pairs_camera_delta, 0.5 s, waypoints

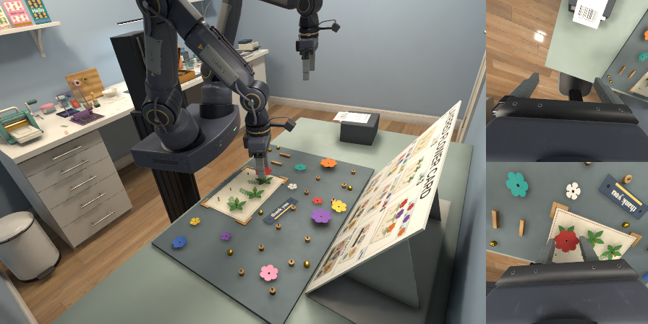R 60 20 821, 13 84 53, -21 54 -81, 49. L 247 -336 1024, 13 84 53, -36 54 -76, 110. Base. Camera 522, -13 -84 -53

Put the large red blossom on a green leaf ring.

R: position x=+1 y=+4 z=+4 rotation rx=+0.1 ry=+0.0 rz=+0.0 grip=-3 | L: position x=+0 y=+0 z=+0 rotation rx=+0.0 ry=+0.0 rz=-0.1 | base forward=+0 left=+0 turn_left=+0.0
